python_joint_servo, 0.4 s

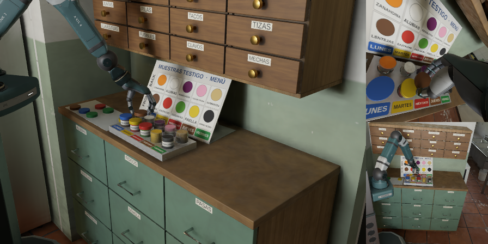R joints -27 32 117 -6 1, 532 259 963, -1 0 -100, 89 45 -1, 46, tips 15 16 124, 21 78 126, 4 77 125. Torso joints 707. Base. Camera 1117 -1047 1500, -28 88 -38, 95 30 0
arm.servo_j([-0.473, 0.563, 2.043, -0.103, 0.011])
arm.gripper.move(0.046)
arm.move_thumb(0.015, 0.016, 0.124)
arm.move_index(0.021, 0.078, 0.126)
arm.move_middle(0.004, 0.077, 0.125)
torso.move(0.707)
base.move(0.000, 0.000, 0.000)

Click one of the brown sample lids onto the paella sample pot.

arm.servo_j([-0.326, 0.687, 1.864, -0.051, 0.006])
arm.gripper.move(0.031)
arm.move_thumb(0.015, 0.018, 0.124)
arm.move_index(0.021, 0.075, 0.126)
arm.move_middle(0.004, 0.076, 0.125)
